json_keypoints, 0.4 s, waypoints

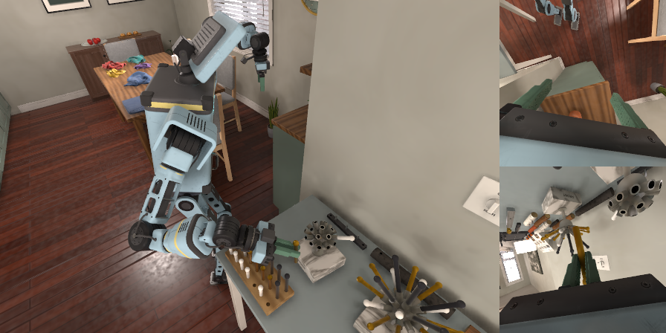R 338 -596 1072, 93 -19 -32, 20 98 -1, 11. L 340 291 1216, 0 0 -100, 0 100 0, 110. Base. Camera 215 -1002 1742, 2 77 -64, 100 -7 -6
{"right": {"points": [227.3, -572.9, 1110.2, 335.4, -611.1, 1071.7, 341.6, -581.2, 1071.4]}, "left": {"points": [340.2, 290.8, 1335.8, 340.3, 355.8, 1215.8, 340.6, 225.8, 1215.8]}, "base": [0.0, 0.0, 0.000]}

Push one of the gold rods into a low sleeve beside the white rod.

{"right": {"points": [345.9, -570.9, 1128.5, 433.2, -602.9, 1052.0, 441.2, -585.1, 1056.3]}, "left": {"points": [340.2, 290.8, 1336.3, 340.3, 355.7, 1216.2, 340.6, 225.7, 1216.3]}, "base": [0.1, -0.1, 0.000]}
